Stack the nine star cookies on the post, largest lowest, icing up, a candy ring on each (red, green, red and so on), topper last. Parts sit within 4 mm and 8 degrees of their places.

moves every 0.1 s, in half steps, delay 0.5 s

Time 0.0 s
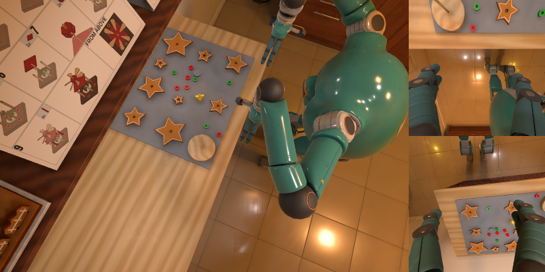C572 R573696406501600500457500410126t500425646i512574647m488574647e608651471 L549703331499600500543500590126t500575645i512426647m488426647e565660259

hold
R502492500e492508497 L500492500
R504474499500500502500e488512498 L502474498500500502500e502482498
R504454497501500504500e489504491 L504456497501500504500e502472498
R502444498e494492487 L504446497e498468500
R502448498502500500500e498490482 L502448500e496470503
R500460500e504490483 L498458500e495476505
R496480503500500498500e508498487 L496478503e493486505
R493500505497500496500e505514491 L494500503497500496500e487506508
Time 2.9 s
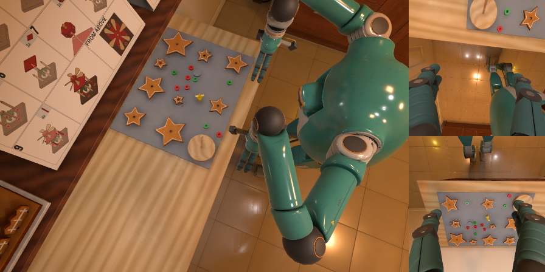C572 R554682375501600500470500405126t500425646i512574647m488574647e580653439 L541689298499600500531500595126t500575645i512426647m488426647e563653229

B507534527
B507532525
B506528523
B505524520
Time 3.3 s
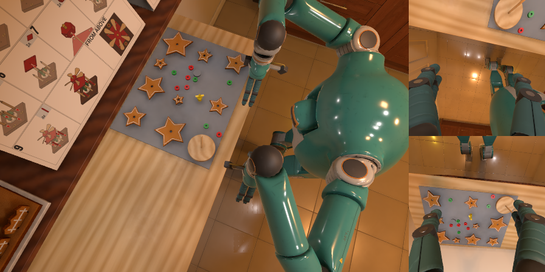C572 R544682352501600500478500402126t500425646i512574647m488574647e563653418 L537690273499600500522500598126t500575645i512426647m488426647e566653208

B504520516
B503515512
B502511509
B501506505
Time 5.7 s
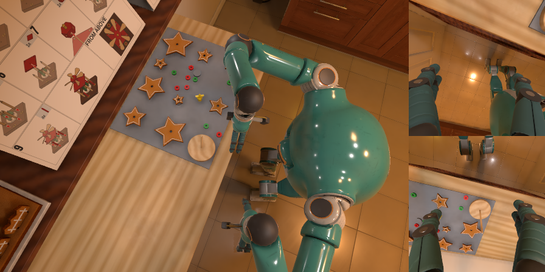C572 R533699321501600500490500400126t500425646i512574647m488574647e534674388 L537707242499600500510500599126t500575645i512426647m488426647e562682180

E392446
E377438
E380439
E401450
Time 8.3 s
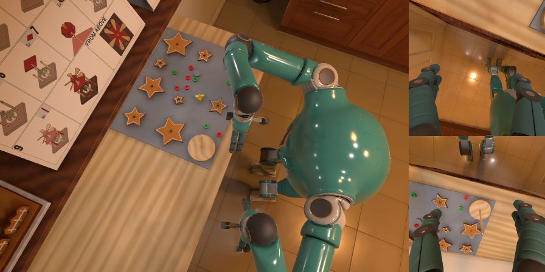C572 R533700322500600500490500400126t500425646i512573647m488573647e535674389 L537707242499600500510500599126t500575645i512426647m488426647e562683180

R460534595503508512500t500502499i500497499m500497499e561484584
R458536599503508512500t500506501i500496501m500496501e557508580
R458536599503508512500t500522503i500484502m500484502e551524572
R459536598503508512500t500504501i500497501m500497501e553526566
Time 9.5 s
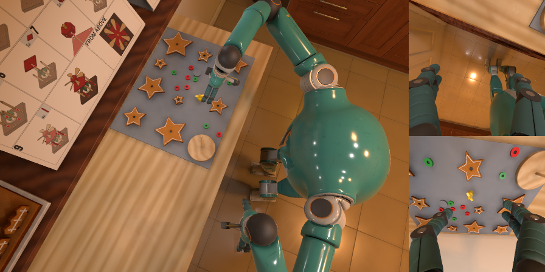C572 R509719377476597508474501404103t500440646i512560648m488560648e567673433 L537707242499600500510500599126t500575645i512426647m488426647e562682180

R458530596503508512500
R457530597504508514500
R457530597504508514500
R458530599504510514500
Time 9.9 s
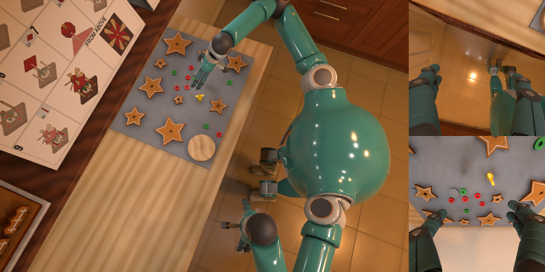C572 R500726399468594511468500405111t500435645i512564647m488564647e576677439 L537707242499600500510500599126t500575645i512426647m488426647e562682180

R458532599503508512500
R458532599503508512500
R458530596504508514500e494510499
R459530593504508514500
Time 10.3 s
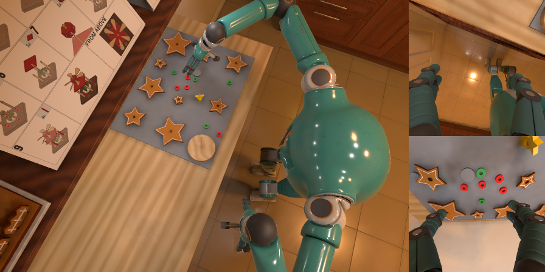C572 R490733420460590515462499407112t500435645i512564647m488564647e581680442 L537707242499600500510500599126t500575645i512426647m488426647e562682180

R463526581504508514500
R469526568503508512500
R477520550503506508500
R483516534
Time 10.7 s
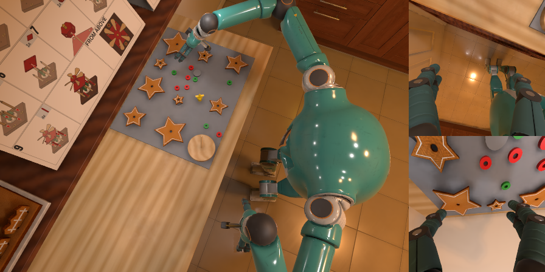C572 R481740442453586520457497410112t500435645i512564647m488564647e582683443 L537707242499600500510500599126t500575645i512426647m488426647e562682180

R491510520501502502500
hold
R500500500501500502500
hold
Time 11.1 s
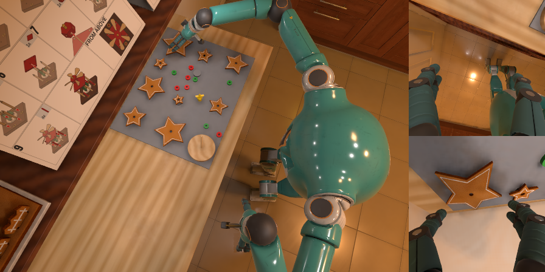C572 R474745457448582524452496412112t500435645i512564647m488564647e579687442 L537707242499600500510500599126t500575645i512426647m488426647e562682180

hold
hold
hold
R499500498
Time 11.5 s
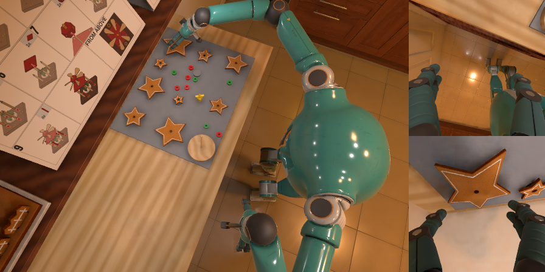C572 R473746459447581525452496412112t500435645i512564647m488564647e578688442 L537707242499600500510500599126t500575645i512426647m488426647e562682180

R498500497
hold
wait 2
R508514497
R513528494
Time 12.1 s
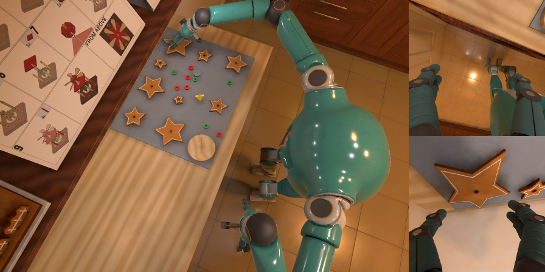C572 R473746459447581525452496412112t500435645i512564647m488564647e578688442 L537707242499600500510500599126t500575645i512426647m488426647e562682180

R516534495500502500500
R515534493
R510520496
hold
hold
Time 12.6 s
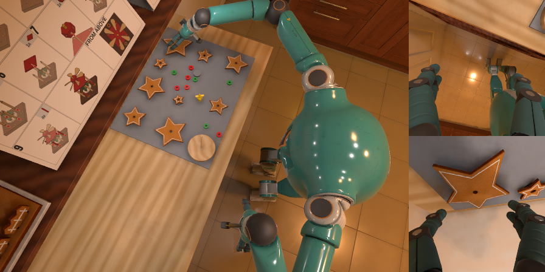C572 R474748459447581525452496412112t500435645i512564647m488564647e579689443 L537707242499600500510500599126t500575645i512426647m488426647e562682180

hold
R498514501t500509500i500492500m500492500
R497526499t500513500i500488500m500488500
R497526499i500488500m500488500
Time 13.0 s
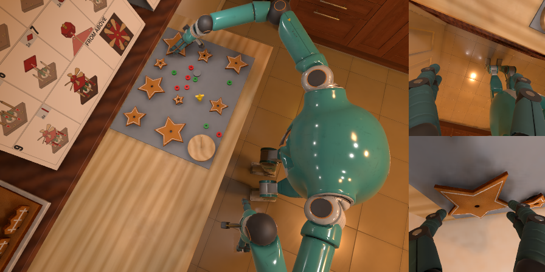C572 R476754458447581526451496413112t500435645i512564647m488564647e580690443 L537707242499600500510500599126t500575645i512426647m488426647e562682180

R500514500t500507500i500488500m500488500
Rt500504500i500488497m500488497
R502502499t500504500i500488493m500488493
R500502500t500496501i500499501m500500501
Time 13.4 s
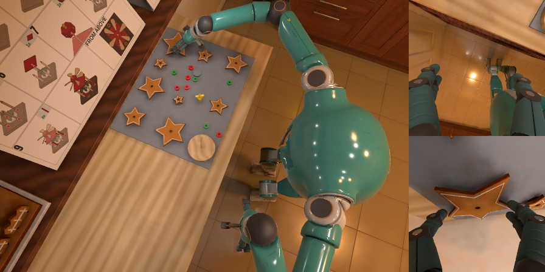C572 R476756458447581526451496413099t500442645i512558647m488558647e580691443 L537707242499600500510500599126t500575645i512426647m488426647e562682180

Rt500503501i500497503m500502503
Rt500510501i500494504m500501504
Rt500511500i500490501m500493501
Rt500513500i500484497m500486498
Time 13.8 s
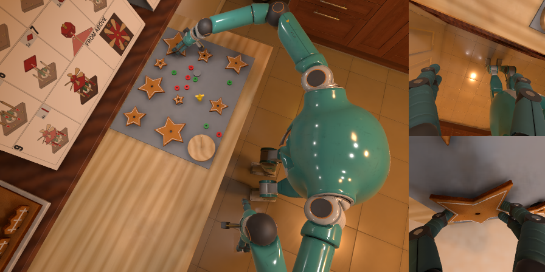C572 R476758458447581526451496413080t500446645i512546643m488541642e579692443 L537707242499600500510500599126t500575645i512426647m488426647e562682180

Rt500514499i500483496m500487497
R500500500t500514499i500483496m500492497
R502492496t500515499i500482496m500500498
R504482491i500481497m500503500
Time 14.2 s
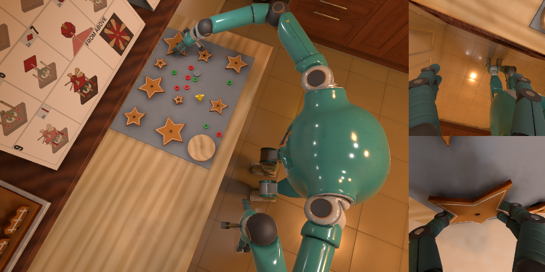C572 R476758458447581526451495413080t500448646i512547647m488544646e579692443 L537707242499600500510500599126t500575645i512426647m488426647e562682180

R506472475500494500500t500512500i500482498m500499500
R511466458500488500500
R519462439500478500500
R523462423500468500500
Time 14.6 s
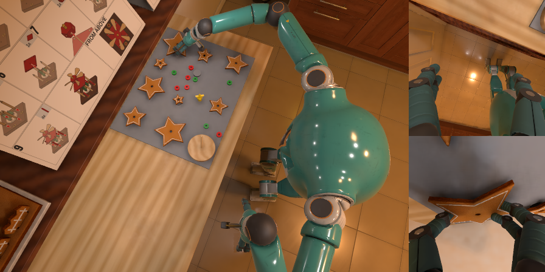C572 R476758457447581526451496413073t500450645i512548645m488533643e580691443 L537707242499600500510500599126t500575645i512426647m488426647e562683180

R525462412500464500500
R526462404500464500500
R526462402500464500500
R524462403500464500500e511476498
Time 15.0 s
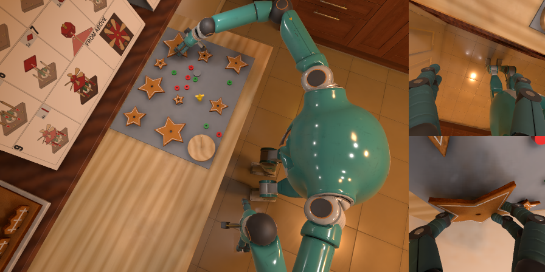C572 R478751449445581521459496409073t500450645i512548644m488533643e583688444 L537707242499600500510500599126t500575645i512426647m488426647e562682180

R524460403500464500500
R523460401499464498500
R523458401499464498500
R522458402500464500500
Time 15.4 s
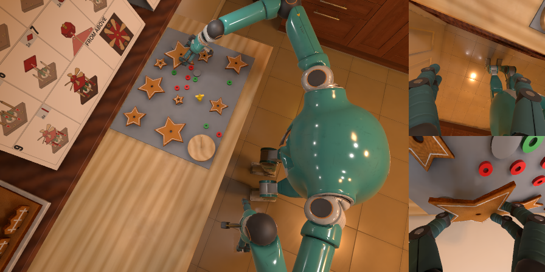C572 R484743428441581506485496401073t500450645i512548644m488532643e589683445 L537707242499600500510500599126t500575645i512426647m488426647e562682180

R520456403500464500500
R520456403499464498500
R520456403499464498500
R520456403500464500500
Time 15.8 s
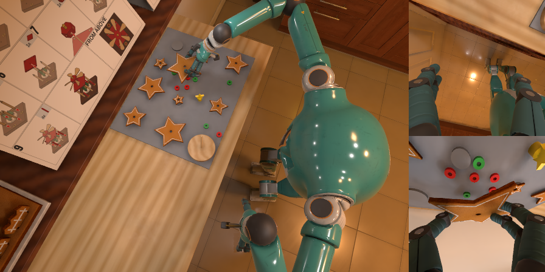C572 R489734407442581490511496401073t500450645i512548644m488532643e590679445 L537707242499600500510500599126t500575645i512426647m488426647e562683180

R520454403498464501500e462494484
R520456403500464500500e454492479
R520458403500466500500e450496477
R519460401500464500500e444496471
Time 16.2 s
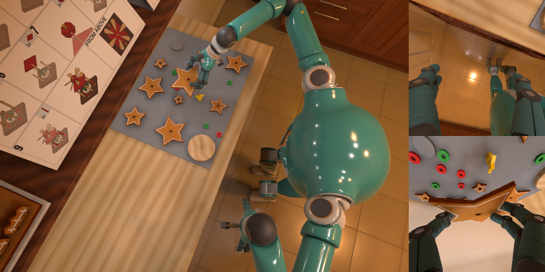C572 R494725385447581475537496407073t500450645i512548644m488532643e585679444 L537707242499600500510500599126t500575645i512426647m488426647e562683180

R519460401500464500500e441494466
R519456401498464501500
R519462401497464499500
R519466406499464498500
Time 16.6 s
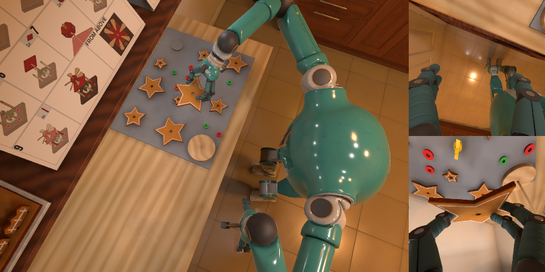C572 R498715364455581462560496420073t500450645i512548644m488532643e576678439 L537707242499600500510500599126t500575645i512426647m488426647e562682180

R518468416500466500500
R516474427500468500500
R510482444500476500500e465492463
R508486460498486501500
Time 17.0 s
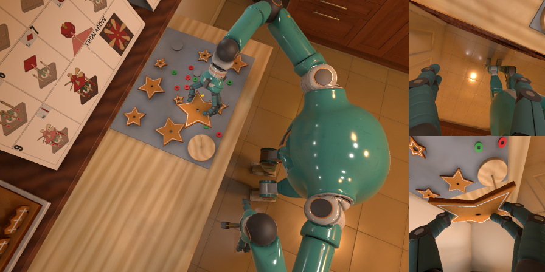C572 R503707342467581451579495439073t500450645i512548644m488532643e563677431 L537707242499600500510500599126t500575645i512426647m488426647e562683180

R505492481
R503498493
R500500500
hold
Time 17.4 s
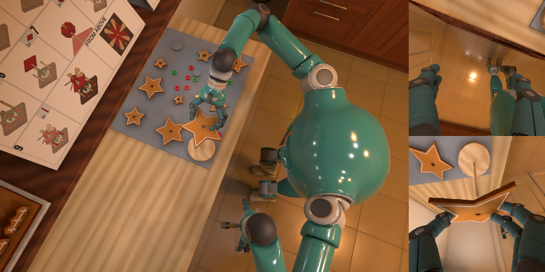C572 R506701326480581445591495459073t500450645i512548644m488532643e552676421 L537707242499600500510500599126t500575645i512426647m488426647e562683180

hold
hold
hold
R501500502
hold
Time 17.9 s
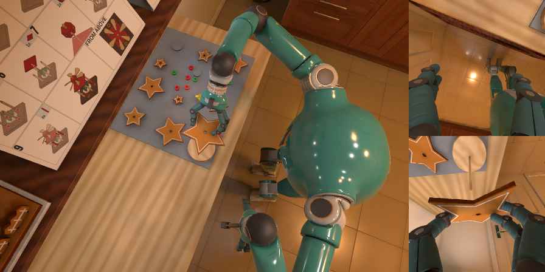C572 R507700323480581444592495461073t500450645i512548644m488532643e551675420 L537707242499600500510500599126t500575645i512426647m488426647e562682180

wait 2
R494514501
R488530503
R485546502
R487552501500502500500
R491550501
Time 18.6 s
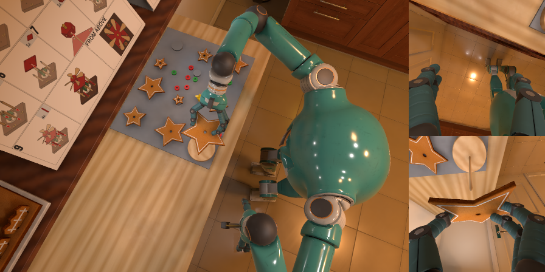C572 R507700324480581444592495461073t500450645i512548644m488532643e551675420 L537707242499600500510500599126t500575645i512426647m488426647e562682180

R496538500
R498528501
R500524500
R500526500e501504502
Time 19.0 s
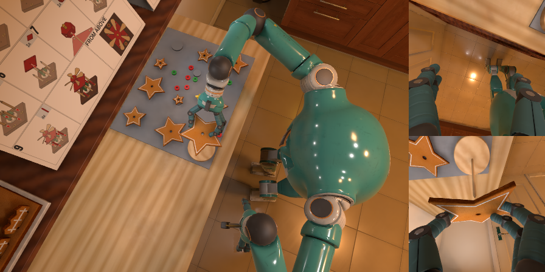C572 R504709324480581444592495460073t500450645i512548644m488532643e550680420 L537707242499600500510500599126t500575645i512426647m488426647e562682180

R500534500
R498544501
R498560501
R500574500
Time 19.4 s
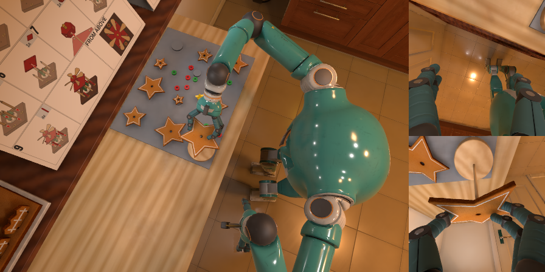C572 R504717324480581444592495460073t500450645i512548644m488532643e550683421 L537707242499600500510500599126t500575645i512426647m488426647e562682180

R500584500
R499588498e498536501
R499586498
R500572500
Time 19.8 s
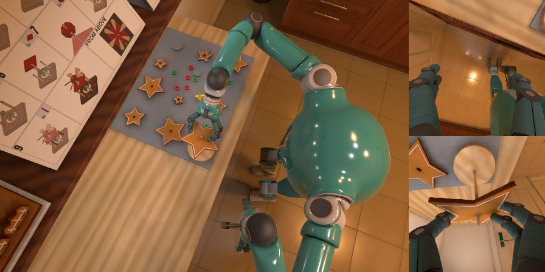C572 R504728324480581444592495460073t500450645i512548644m488532643e551687422 L537707242499600500510500599126t500575645i512426647m488426647e562683180

R500558500
R500542500
R500528500
R500514500
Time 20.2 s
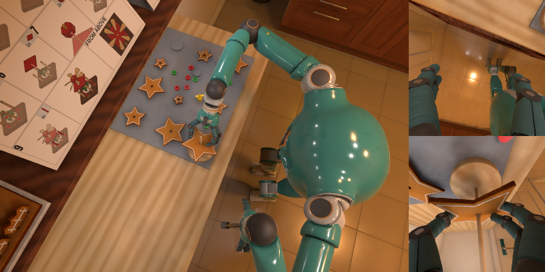C572 R504744324480581444592495460073t500450645i512548644m488532643e550696423 L537707242499600500510500599126t500575645i512426647m488426647e562683181

hold
R498506501503500501500
hold
R500500500500500500500
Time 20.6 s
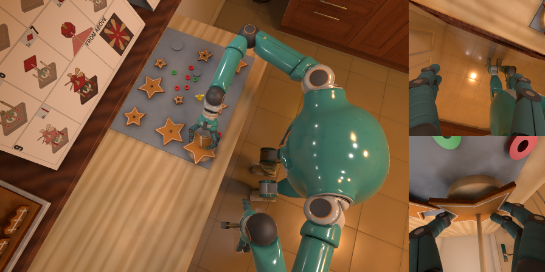C572 R504754324480580444592495460073t500450645i512548644m488532643e551701423 L537707242499600500510500599126t500575645i512426647m488426647e562683181

hold
hold
hold
Rt500509500i500485500
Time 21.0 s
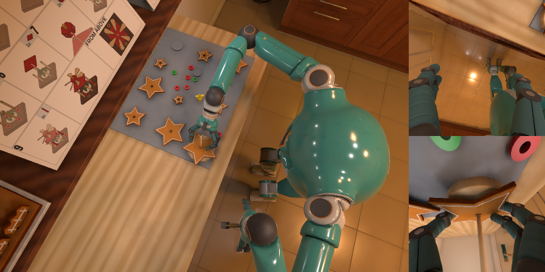C572 R504754324480581444592495460073t500451645i512548644m488532643e550701422 L537707242499600500510500599126t500575645i512426647m488426647e562683180

R500504500t500504500i500494500
R500506500501500502500t500499500i500500501m500500501
R500508500t500498500i500502502m500502503
Rt500497500i500503502m500503504
Rt500496500i500505502m500504503
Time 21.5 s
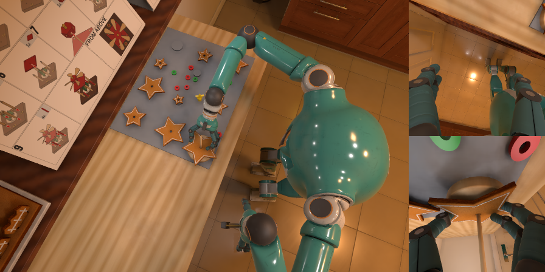C572 R504754324480580444592494460073t500450645i512548644m488532643e551701423 L537707242499600500510500599126t500575645i512426647m488426647e562683181

R502508499503500501500t500491500i500512501m500519502
Rt500494500i500512501m500525500
Rt500497500i500512501m500527498
R503510498t500501500i500512501
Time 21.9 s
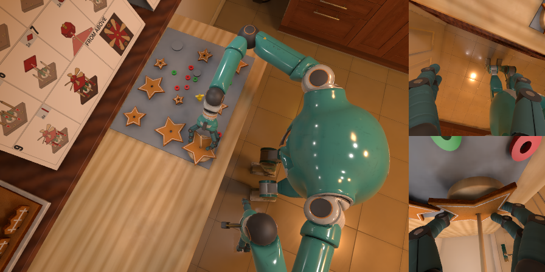C572 R504754324480580444592495460076t500448645i512549645m488534646e551701423 L537707242499600500510500599126t500575645i512426647m488426647e562683181

Rm500503499
Ri500511500m500496500
Ri500511499
R505508497i500511499
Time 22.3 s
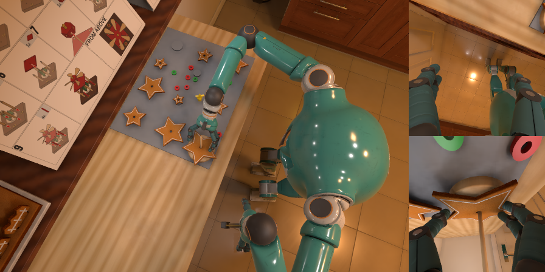C572 R503754324480581444592495460096t500441645i512553646m488555647e550701422 L537707242499600500510500599126t500575645i512426647m488426647e562683181

R505502497
R505492497i500510498
R502478499i500499499
R501468506i500493500
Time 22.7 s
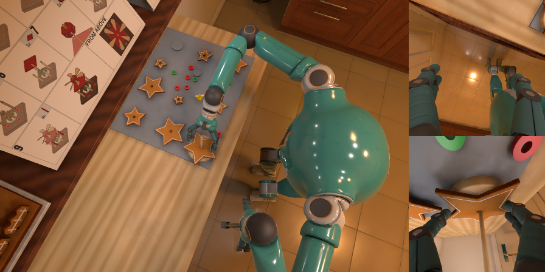C572 R503753325480581444592495460097t500443646i512555647m488558646e550701422 L537707242499600500510500599126t500575645i512426647m488426647e562683181

R504464514
R505474511i500495500
R503490505
hold
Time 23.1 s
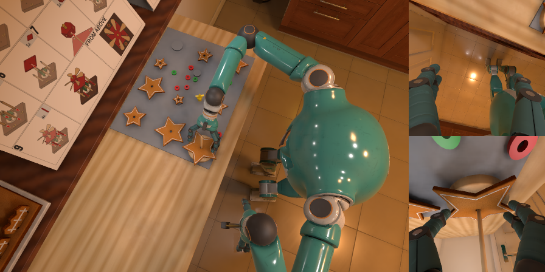C572 R504751324480581445592495460100t500443646i512563646m488557646e550700422 L537707242499600500510500599126t500575645i512426647m488426647e562683180

R500500500
Rt500501500i500496500m500496500
R505496509t500509500i500488500m500488500
R513494520499498498500t500511500i500487499m500487500
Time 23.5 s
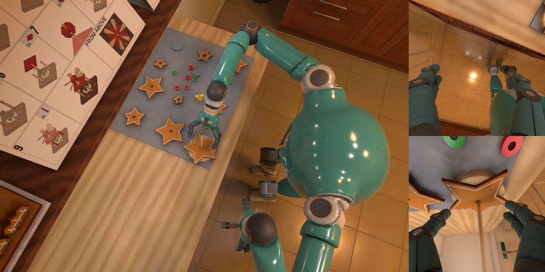C572 R505746326480581445592496460097t500442645i512557646m488557646e552697424 L537707242499600500510500599126t500575645i512426647m488426647e562683181

R527496528500496496500t500510500i500487495m500487496
R542502530499494491500t500506499i500487488m500487489
R553518528499492491500t500504498i500487486m500487485
R559534527500492488500t500505495i500490489m500490488
R551546518500492488500t500507491i500497495m500497494e523508519
R536550506499492491500t500511487i500498498m500498498
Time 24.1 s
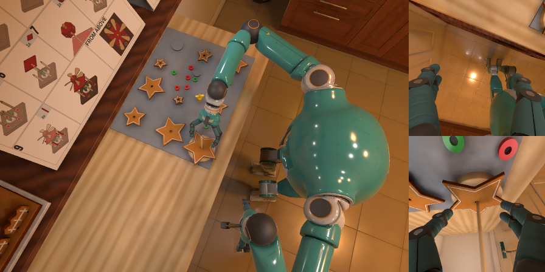C572 R506746329481581444592495461078t500451646i512546646m488546646e555696427 L537707242499600500510500599126t500575645i512426647m488426647e562683180

R521544496500494493500t500510493m500499499
R510536494t500498501m500499500
R502522496t500499500m500499500
R501508497t500501495
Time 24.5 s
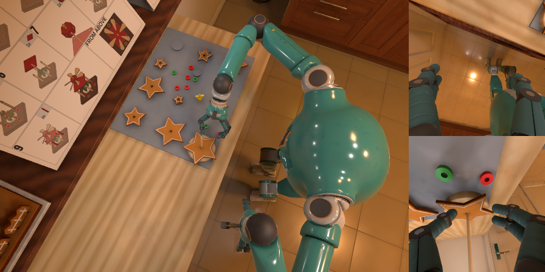C572 R519752335491582443593487467054t500459641i512530631m488531631e562697433 L537707242499600500510500599126t500575645i512426647m488426647e562683180

Rt500505494
Rt500502499i500499500m500499500
Rt500499500m500498500
R502506503t500508499i500490500m500490500
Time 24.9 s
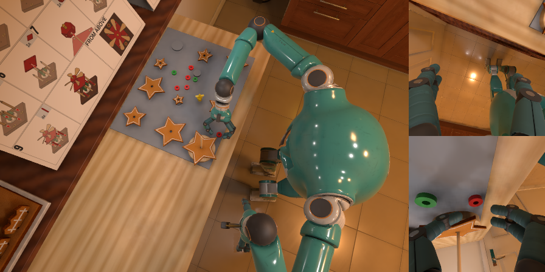C572 R523759334495582443594484469048t500465635i512529630m488530631e561701432 L537707242499600500510500599126t500575645i512426647m488426647e562683180

R506512506t500511498i500488500m500488500
R506514506i500488500m500488500
R502508503t500510500i500495500m500495500
R500504500t500508500i500495500m500495500
Rt500504500i500499500m500499500
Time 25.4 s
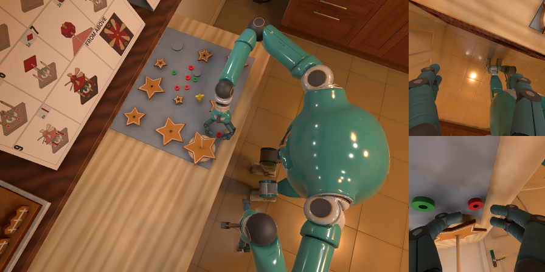C572 R522759334495582443594484469044t500467631i512529630m488528631e561701432 L537707242499600500510500599126t500575645i512426647m488426647e562683180

Rt500495499i500498499m500498499
Rt500496498i500496499m500498499
Rt500498498i500496498m500497498
Rt500502499i500495499m500497499
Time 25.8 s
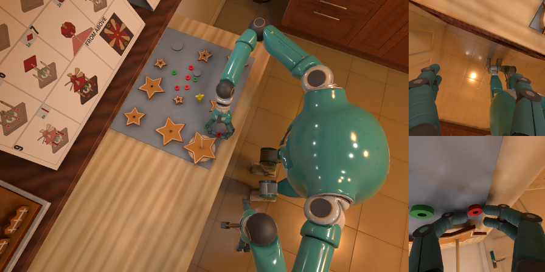C572 R523762335495582443594484469020t500480630i512517631m488517631e562702433 L537707242499600500510500599126t500575645i512426647m488426647e562683180

Rt500502500i500497500m500497500
hold
Ri500497500m500498501
R498494501t500502500m500498500
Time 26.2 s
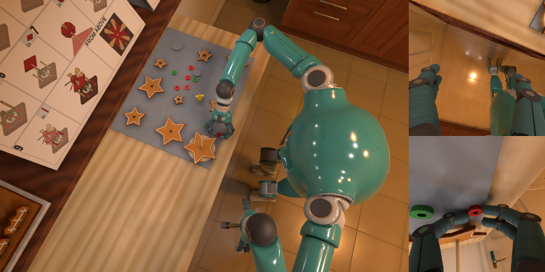C572 R523762335495582443594484469020t500478629i512516630m488515630e562702433 L537707242499600500510500599126t500575645i512426647m488426647e562683180

R498482501i500496500
R499466498499502498500t500503499m500498500
R499450498499508498500t500504499
R496430498500516500500i500497499
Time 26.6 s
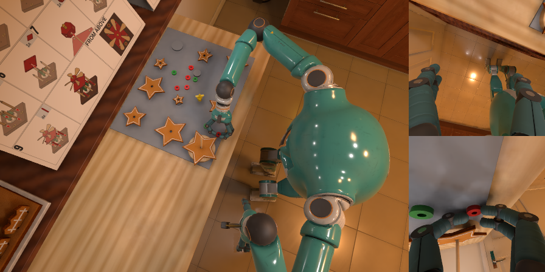C572 R523762335495582443594484469017t500478629i512514630m488512630e562702433 L537707242499600500510500599126t500575645i512426647m488426647e562683180

R493416497500524500500m500499500e505450504
R486406492500528500500i500496499e499448498
R480400487500528500500e492450491
R472398482498528501500t500502499i500497499e483454480
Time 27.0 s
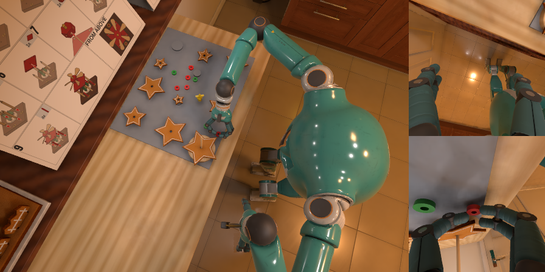C572 R523757335495582443593483468015t500479630i512512631m488510630e562699433 L537707242499600500510500599126t500575645i512426647m488426647e562683180

R465404477500528500500e472456470
R458414467499528498500e462462462
R451420459498528501500m500501501e457458449
R452444457500528500500
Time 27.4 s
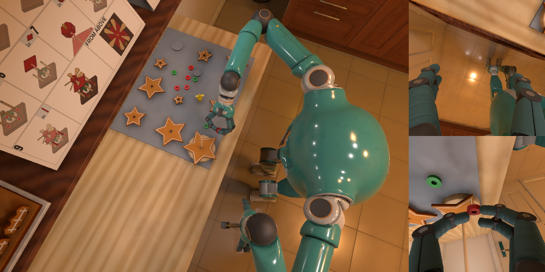C572 R521738334485582445586483452014t500479630i512513631m488509630e562688433 L537707242499600500510500599126t500575645i512426647m488426647e562683181

R455464457500526500500t500501499
R462486465500520500500
R467498473498512501500i500498499
R482504485
